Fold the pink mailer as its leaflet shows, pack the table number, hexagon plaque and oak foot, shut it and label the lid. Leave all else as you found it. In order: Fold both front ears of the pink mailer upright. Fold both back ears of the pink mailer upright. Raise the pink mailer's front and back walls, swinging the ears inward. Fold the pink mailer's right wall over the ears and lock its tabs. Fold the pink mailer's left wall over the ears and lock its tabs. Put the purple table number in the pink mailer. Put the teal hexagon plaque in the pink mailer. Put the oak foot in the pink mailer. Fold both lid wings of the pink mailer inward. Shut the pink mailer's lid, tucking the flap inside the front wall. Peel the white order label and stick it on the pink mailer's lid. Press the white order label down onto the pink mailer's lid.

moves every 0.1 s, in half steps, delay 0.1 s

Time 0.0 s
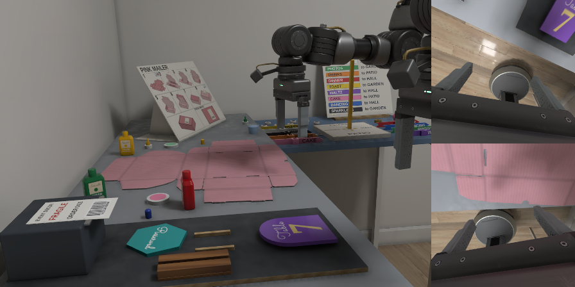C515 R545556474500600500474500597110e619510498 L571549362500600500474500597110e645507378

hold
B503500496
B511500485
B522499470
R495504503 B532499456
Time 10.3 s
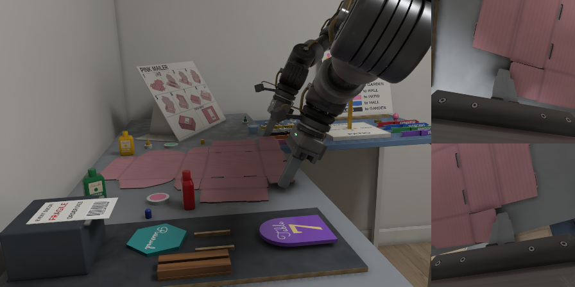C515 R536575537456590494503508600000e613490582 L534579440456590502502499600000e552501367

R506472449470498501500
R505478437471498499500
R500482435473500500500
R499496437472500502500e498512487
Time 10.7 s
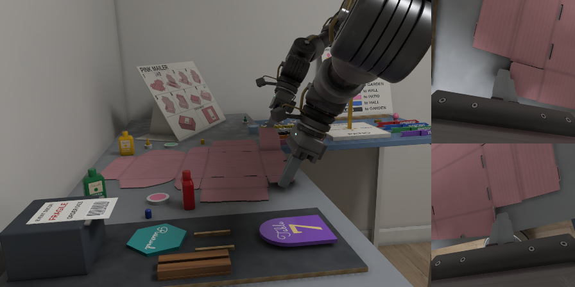C515 R537568527455586476502528596000e615490583 L534579441456590502502499600000e552501367

R499510437474500502500
R498522441481500500500
R498530441487498500500
R498532447
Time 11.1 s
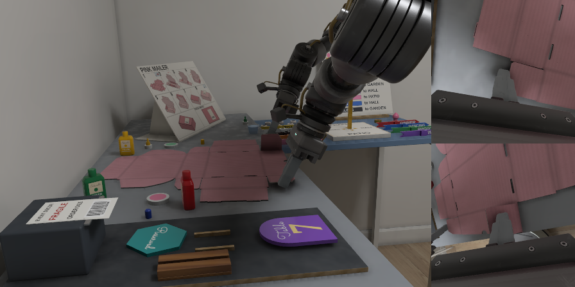C515 R537570513455581461502544590000e614494579 L534579441456590502502499600000e552501367

R499532456 L500500500
R500522475 L500500506
R501514492 L501498511
L502488513504500499500
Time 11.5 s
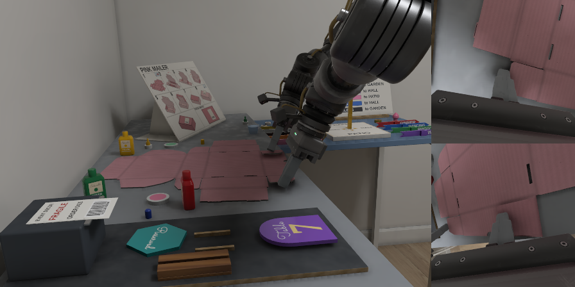C515 R536576504455579459502546589000e613499572 L534579441456590502502499600000e552501368

L503478516513500500500
L500470521519502500500
R501506498 L500466527521502498500
L503466543526500498500
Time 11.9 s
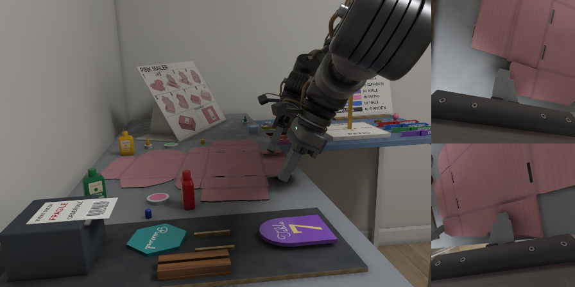C515 R536576504455579459502546589000e613499572 L534575443456589508502492600000e551500366

R501506498498500499500 L509470557530500499500
L507478569532500500500e469486519
L502486568530500499500e476490524
L501496563528500498500e488498524
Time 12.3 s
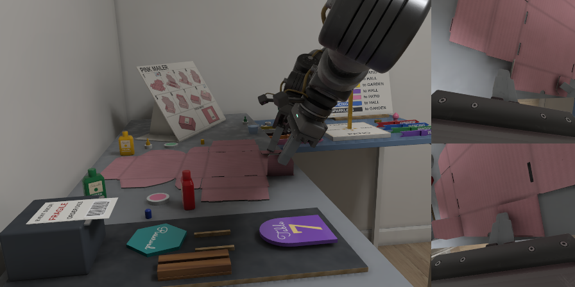C515 R536576504455579459502547588000e613499572 L535569452457587524502475597000e547497366

L502508559526500498500e499508529
L500522559519500500500e507516538
L501530561513500500500e512520548
L501532555e512518548
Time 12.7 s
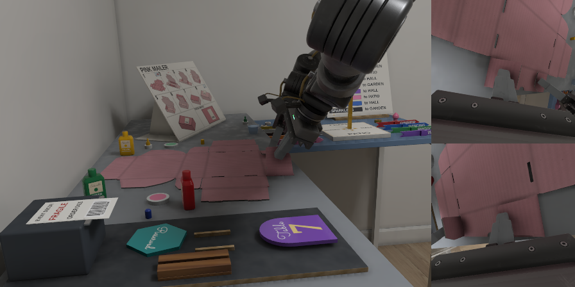C515 R536576504455579459502547588000e613499572 L535570467457581541501455590000e546499373

L501530542
L501522523
L499514508
L500508500
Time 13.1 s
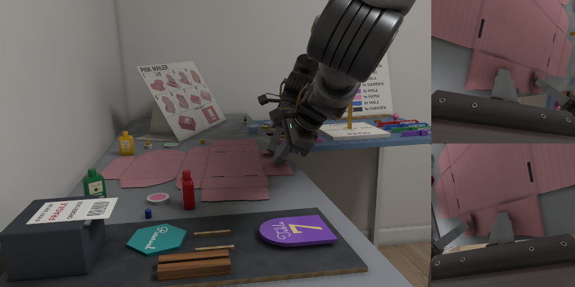C515 R536576504455579459502547588000e613499572 L536576476457580543501453588000e548502382

R501504503
R503488518
R503470537 L499502496
R501460557506500500500 L500486481
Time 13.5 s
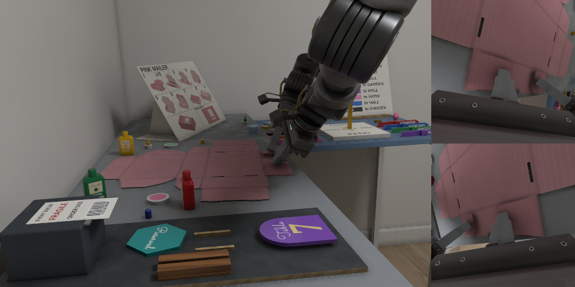C515 R536576504455579459502547588000e614498573 L536576476457579543501453588000e549502382

R502464568513500500500 L498470461
R502476574523500499500e498464539 L497460444496500501500e481476448
R497492575530500499500 L497464432487502500500e482474446
R469498572526500498500 L496478425477500501500e489480455
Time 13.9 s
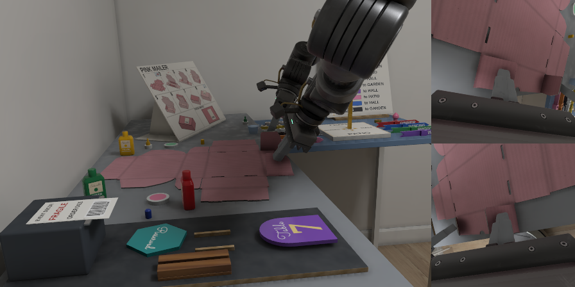C515 R537568519455583467502538592000e615491582 L536571469457580542501454589000e547500375

R436500568520500498500 L491492424470500501500e500488462
R413498554517500499500 L463500432473500500500
R406500544517500499500 L430500438479500502500
R403498534517500499500 L412500447483500501500
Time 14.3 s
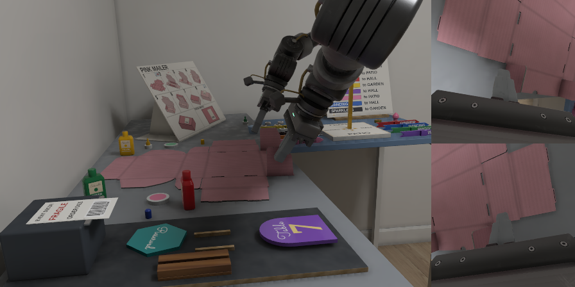C515 R525568534456587481502522597000e606488582 L532568454457586527502471596000e546497365

R403498528517500499500 L405500461485500500500e501500498
R401500527517500499500 L403500469483500501500e486498517
R401504527517500499500 L400498477483500501500e476494528
R399510520517502499500 L397500480483500501500e470490535
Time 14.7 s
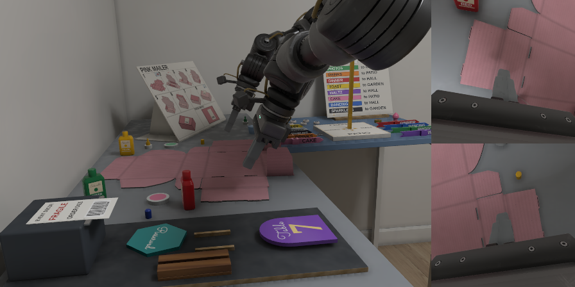C515 R504568540456589492502510599000e588486573 L512568444456589516502483599000e547496363

R406516512515502500500 L399504482483500501500e466486542
R444512503510500501500 L400512485483500501500e461482550
R481504500 L408516494485500500500e459480556
L446510499491500501500
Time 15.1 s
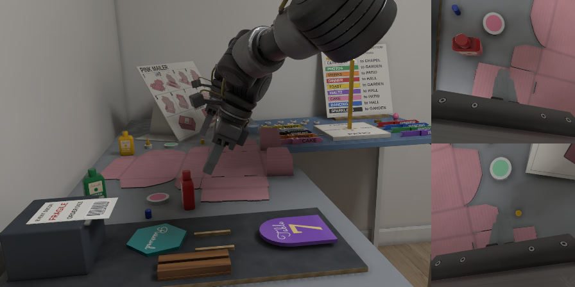C515 R485570543456590501502500600000e572482559 L490569440456590505502496600000e539493372

L482500503
hold
hold
hold
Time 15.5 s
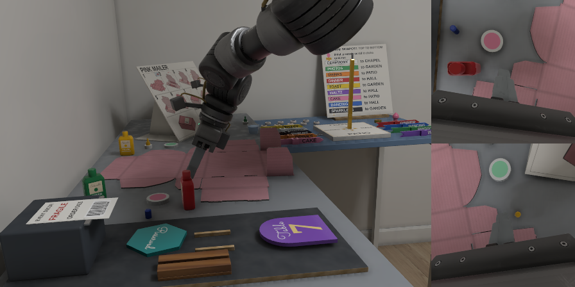C515 R485571543456590501502500600000e572482559 L483570440456590501502500600000e536491377

hold
R502522507500502500500
R505540512500504500500 L501504503
R505538506 L496522507500502500500
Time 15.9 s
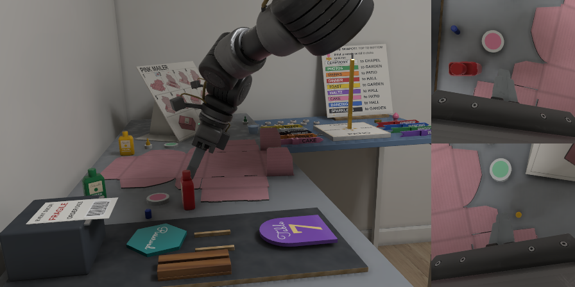C515 R485572543456590501503500600000e571483558 L483570439456590501502500600000e536491377

R500524500 L490538512500504500500
R501518492 L491538510
R499512489 L498526506
R501506484 L502516507
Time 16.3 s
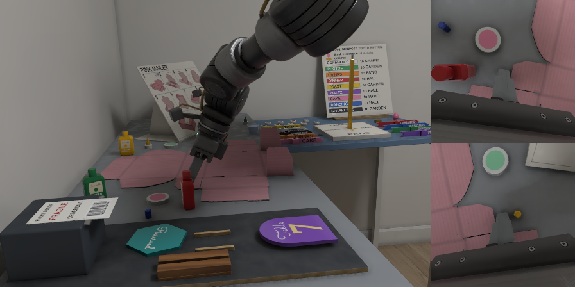C515 R486579544456590502504500600000e570485553 L481577441456590502504500600000e536492381

R502500482 L505510512
R500494485496500499500 L501506515
R498484493490500499500 L499500516
R496472492485500501500 L501492517504500499500
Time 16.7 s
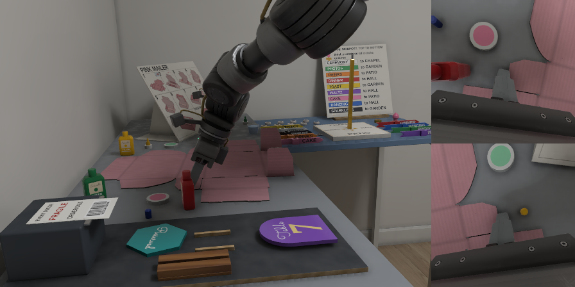C515 R486579541456590502504500600000e570485552 L481579443456590501504500600000e536493383

R498464487480500502500 L501482515511500499500
R499458477479498502500 L501470515517502499500
R500458473481498500500e504488527 L503462516520502498500
R501474492e502488520 L503458522521500498500e496492472
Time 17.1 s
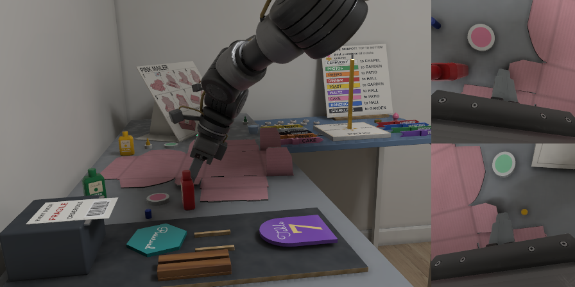C515 R486572540456589491505512599000e573484558 L481576444456590506504495600000e536493381

R501500517 L501460523520500498500
R500528534508500501500 L498474506
R500544534519500500500 L498498479
R501542517521500498500 L499526464491500501500
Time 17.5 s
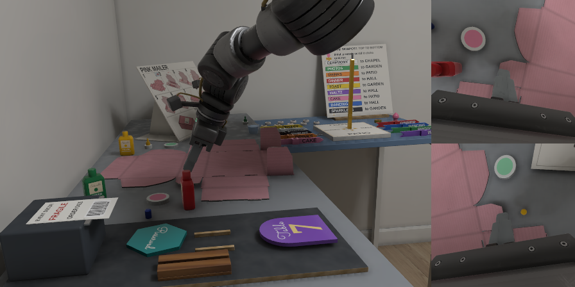C515 R486571542456589489504514599000e572482560 L481569447457589517504483599000e536491376

R501530498517500499500 L499544464480500502500
R500518487511500499500 L500544481479500502500
R500510487 L499532502483500501500
R500504487502500501500 L500518513489500501500
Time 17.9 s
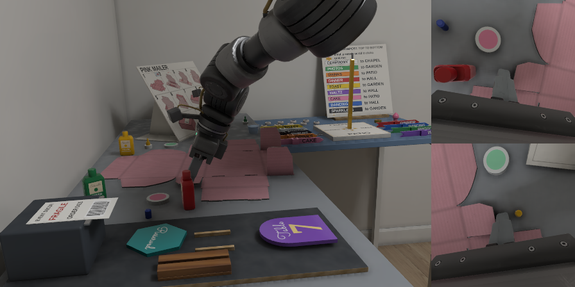C515 R486578543456590500504502600000e570484553 L481575441457590509504492600000e536492378

R500500487499500502500 L501506515
R500488485494500500500 L503500509
R500476487489500501500 L501500503
R499468483483500501500
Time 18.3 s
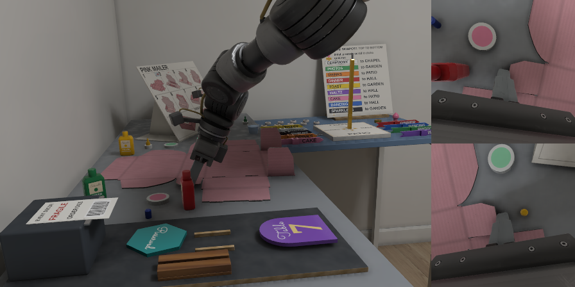C515 R486578541456590499504503600000e571485553 L481579443456590503504499600000e536493383

R499468477479500502500
R495468463474500502500
R495472450472500502500
R495480437470500501500
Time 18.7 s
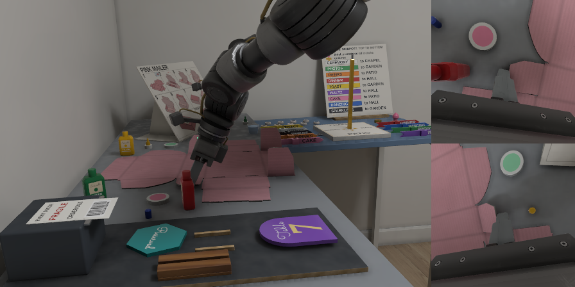C515 R485571536455588486504517598000e573484558 L481579443456590502504499600000e536493383

R493484435472500502500
R495496437474500502500
R496510440474500502500
R498522441481500500500
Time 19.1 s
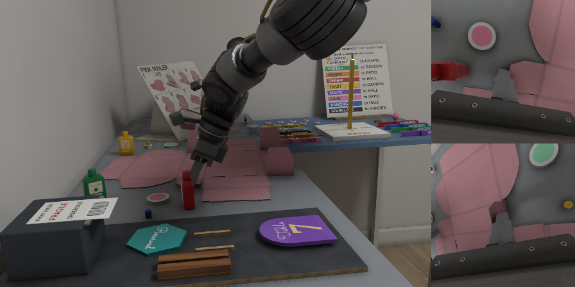C515 R484568522454583469504537593000e573486555 L481579444456590503504499600000e536493383

R498528441487500500500
R496532446
R498532455
R500522475 L501500504
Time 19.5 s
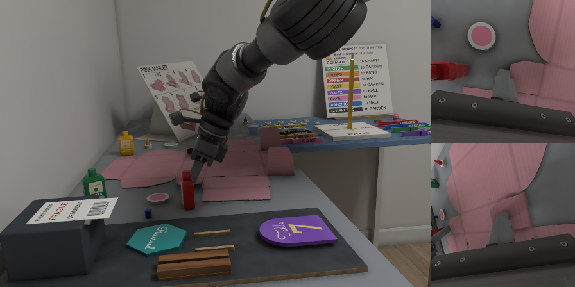C515 R484573511454579460504547588000e569488545 L481579444456590503504499600000e536493383

R500514494 L501498511
R501508503 L501490515506500500500
L501480517513502500500
L502470521517502499500e497492476
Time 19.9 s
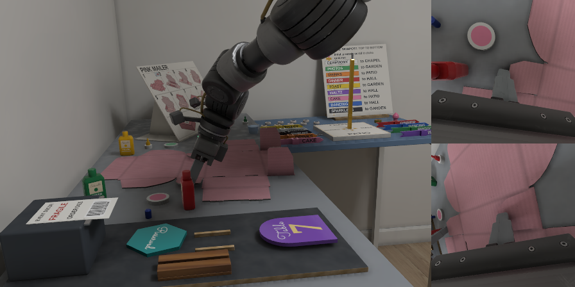C515 R483576507454579460504547588000e568488540 L481578444456590504503498600000e536493383

L502464528521500498500e497492478
L501466544526502498500
L501472557530502497500
L500478571532502498500
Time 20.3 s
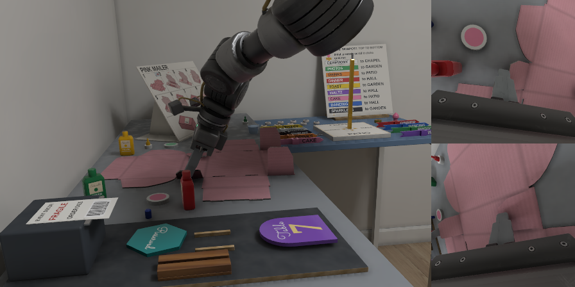C515 R483576507454579461504546589000e568488540 L481571448457589516503484599000e536492378

L499486569528500498500
L501496563528500498500
L502510559525500500500
L502522559519500500500e507512538
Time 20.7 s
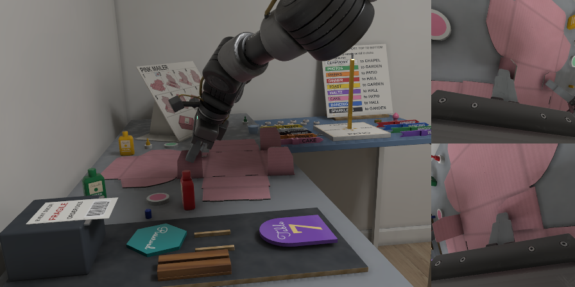C515 R484576507454579460504547588000e568488540 L482568463458584535503462593000e538494381

L501530561513500500500
L503532556
L503532543
L501524523
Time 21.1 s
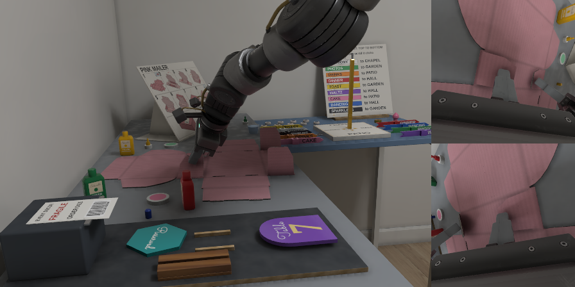C515 R484576507454579460504547588000e568488540 L482572474458580544503453588000e539497391

L499514508
L500508500
R501504503
R501488517 L500506500501500498500
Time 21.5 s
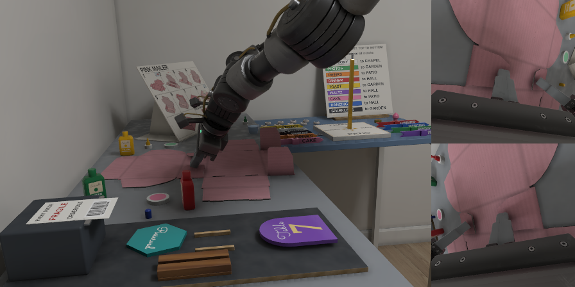C515 R484576507454579460504547588000e568488540 L482576479458579544504453588000e540497396

R503472537e515494553 L499502497
R503460558504500499500 L497486482
R503462568513498500500 L497470463
R504476573523500499500 L497460444494500500500
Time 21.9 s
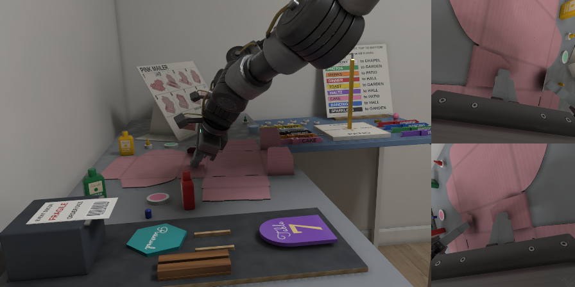C515 R484572512454580461504546589000e570487549 L482576478458579544503453588000e540497394

R505492569528500498500 L497462430487500500500e485482434
R503498543520500498500 L495478423479500502500e483478448
R501500517 L494494427472500502500
L497500457480500502500
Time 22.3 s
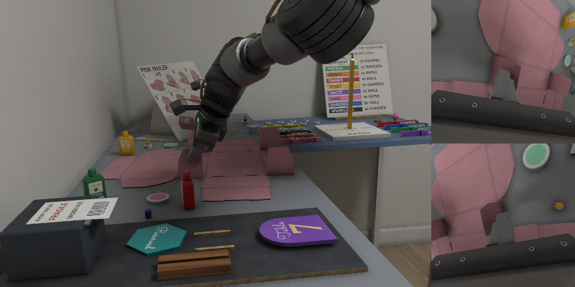C515 R485568527455586475504530595000e572484557 L482568463458583536503461592000e538494381

L499500485492500499500
R500500500 L501500498
hold
hold
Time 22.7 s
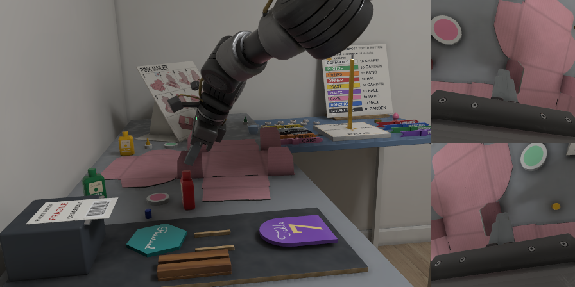C515 R485568528455586475504530595000e572484557 L481568458458586529504470595000e537493379

hold
R549500503504500501500 L487498494
R597498504508500502500 L477494486497504501500
R615500480510500501500 L474490483490520505500
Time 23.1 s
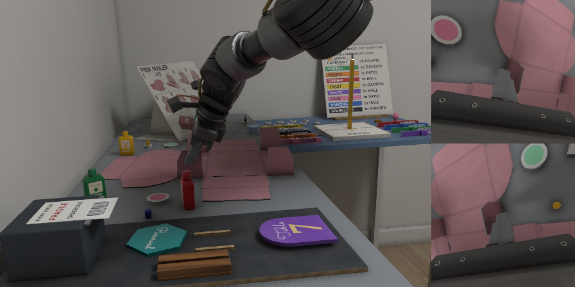C515 R488568528455586476504529596000e576486560 L480568457458586529503470595000e536493379

R602498449510500501500e574528532 L475490488483536507500
R586500420510500503500e551528506 L470494488479548508500
R574502406510500501500 L465496491476554509530
R573504404510500501500 L465498499474556510500
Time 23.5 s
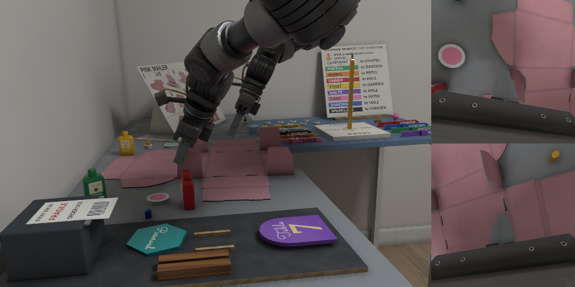C515 R508568522454587482504522597000e593493568 L475566455460587529522479595000e531487379

R579504412510500501500 L470498509474556510500
R585506418510500501500e527528475 L472498514474556510500
R586506420510500503500e519522474 L474498517473556512500
R586508420510500503500e509518473 L473500519473556512500
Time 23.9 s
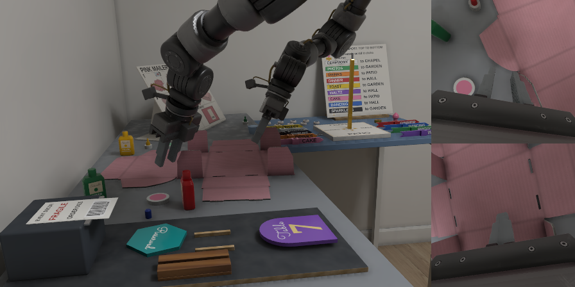C515 R527569499453587490504514599000e599500562 L467566455466590527565502576030e523479388

R584508420510500501500e487510469 L476504522474556510500
R579510412510500501500 L484510524472556510500
R563510409510500501500 L493512527474554510500
R535514396510500501500 L503514530474556510500
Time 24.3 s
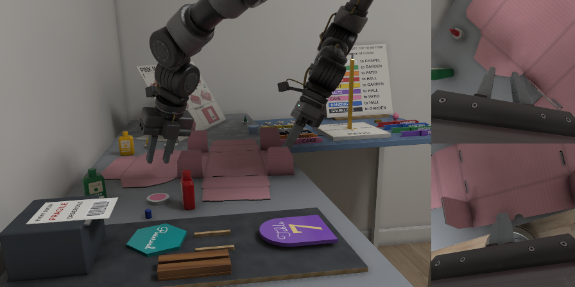C515 R545570482451587496504506600000e597502555 L462567460469592522589520540030e519473402

R508514396510500503500 L509514526475552511500
R499506430 L508508515483532507500
R499502477
R500500500
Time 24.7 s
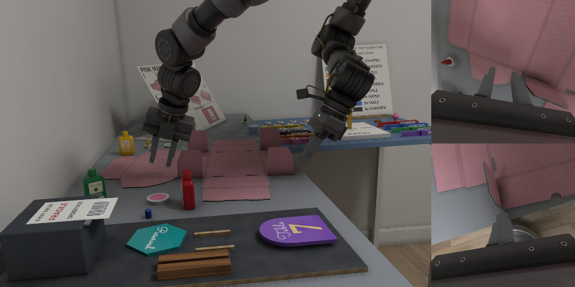C515 R550573462449586502504500600000e589505535 L463570465470594518595530503030e520471415

L501500503500500500500
hold
R498502499 L503502499
R488504498 L513504498
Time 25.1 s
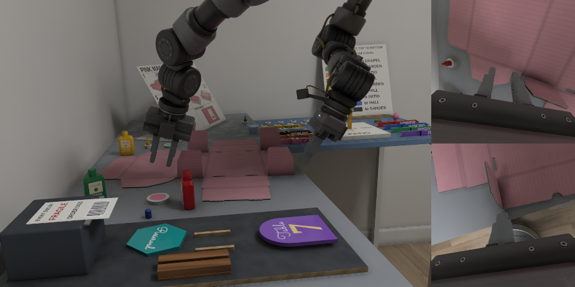C515 R550573462450586502504500600000e589505535 L463570465470594517595531502030e520471415

R477504499 L524504497
R475492500501500503500 L530494497e487494462
R477480501502498507500 L534480498
R472472504500500513500 L536476499
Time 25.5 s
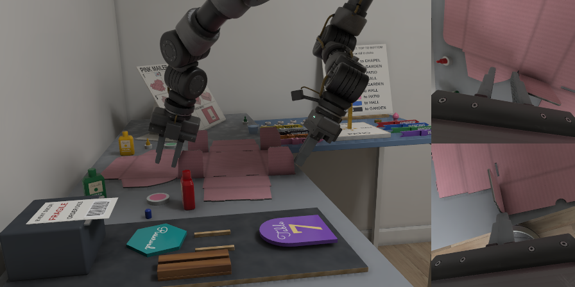C515 R546573462449586502504500600000e589505534 L467570465469594517595531502029e519471410

R463470505500500515500 L534476498
R453472504501500515500 L538476500501500503500
R444474505501502517500 L544478499501500504500
R437476505501502517500 L551482499500498506500
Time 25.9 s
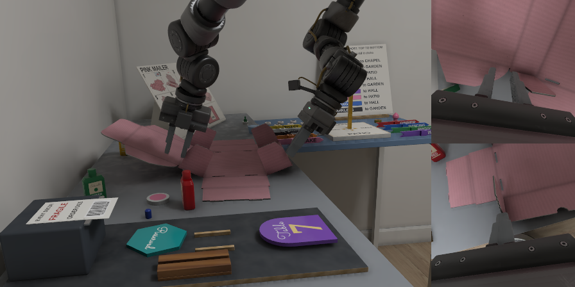C515 R540566462442581502503500600000e581500535 L474563464467593517594533503029e516468401

R435478507501500517500 L555486499499498508500
R444488505501500517500 L561492499501498511500
R450500505501500515500 L564496497501498511500
R456510505501500515500e473478481 L564506497500500506500e509516486
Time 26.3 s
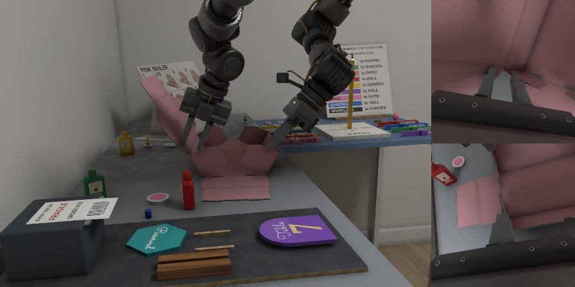C515 R529562463432573502503500600000e573494533 L484559464459590517591540504029e517470394

R460516506500500513500e479482481 L558514497499500502500e509516497
R473516504502500507500 L555524499494500487500e512518510
L556530497489504469500e509514526
R501512504 L551526499487504460500
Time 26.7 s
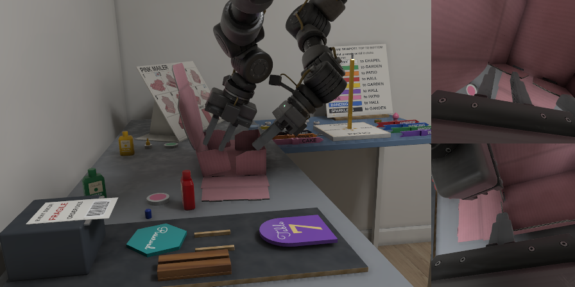C515 R521562463426567503504500600000e568490529 L497561464459590516591541504030e519473393

R503512505 L542514499487502460500
L535506501487502462500
L527502500488502467500
L515508500493500481500
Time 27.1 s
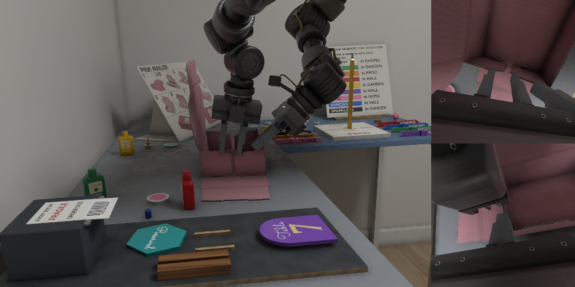C515 R521562463425566503504500600000e568490529 L506564463483598509598518500030e519474400

L506518500498500493500
L505520497
hold
hold
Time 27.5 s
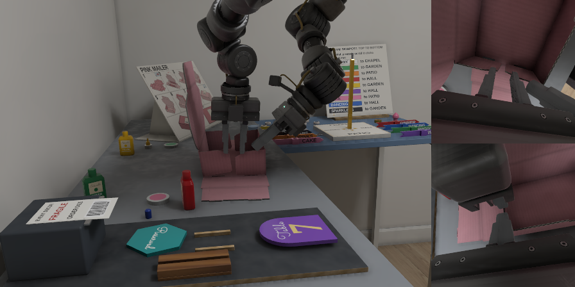C515 R521562463425566503504500600000e568490529 L509565464494600506600507499028e520473404

R508488540
R514468580499500496500
R506472607499500491500
R498492617500500487500
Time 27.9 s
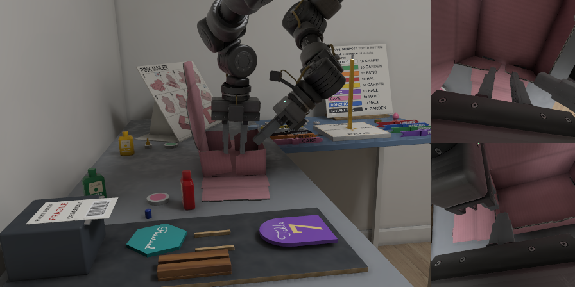C515 R522560468426567503503499600000e566487537 L509565464494600506600506499028e520473404

R494502618500500487500e559496618
R492502617499500485500e568494610
R490502617499500485500
R492502617500500485500
